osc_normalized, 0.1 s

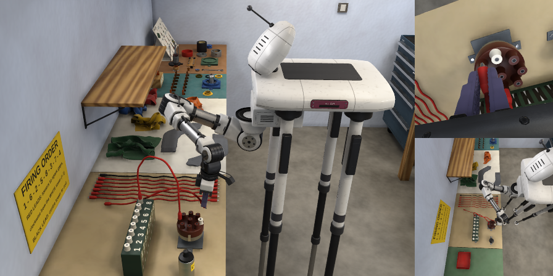R 422 309 174, 15 1 -99, 6 100 2, 12. Base. Camera 344 1630 1202, 4 -87 -49, -100 -5 0

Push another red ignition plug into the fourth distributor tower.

[0.080, 0.066, -0.007, -0.011, -0.138, 0.018, 1.00, 0.000, 0.000, 0.000]
